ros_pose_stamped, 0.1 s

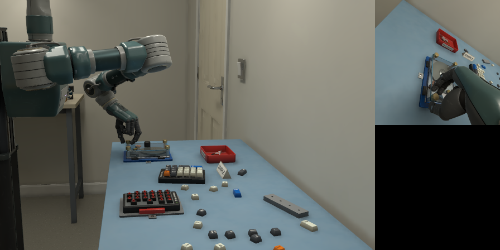R 306 152 903, 1 -1 -100, 94 -34 1, 21, tips 15 28 125, 24 64 126, 6 65 125, -10 40 66, -21 39 59. Base. Camera 294 -1286 1246, 15 97 -20, 99 -16 1
pose: {position: {x: 0.3060, y: 0.1521, z: 0.9027}, orientation: {x: 0.819, y: 0.574, z: 0.001, w: 0.005}}
gripper: {position: 0.0212}
thumb: {thumb_x: 0.0151, thumb_y: 0.0284, thumb_z: 0.1247}
index: {index_x: 0.0242, index_y: 0.0643, index_z: 0.1256}
middle: {middle_x: 0.0065, middle_y: 0.0651, middle_z: 0.1250}
ring: {ring_x: -0.0097, ring_y: 0.0397, ring_z: 0.0660}
little: {little_x: -0.0214, little_y: 0.0387, little_z: 0.0593}
base: {forward: 0.0000, left: 0.0000, turn_left: 0.000}

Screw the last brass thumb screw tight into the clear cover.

pose: {position: {x: 0.3061, y: 0.1521, z: 0.9026}, orientation: {x: 0.819, y: 0.574, z: 0.001, w: 0.005}}
gripper: {position: 0.0153}
thumb: {thumb_x: 0.0151, thumb_y: 0.0344, thumb_z: 0.1247}
index: {index_x: 0.0232, index_y: 0.0583, index_z: 0.1256}
middle: {middle_x: 0.0065, middle_y: 0.0611, middle_z: 0.1259}
ring: {ring_x: -0.0099, ring_y: 0.0405, ring_z: 0.0657}
little: {little_x: -0.0212, little_y: 0.0386, little_z: 0.0592}
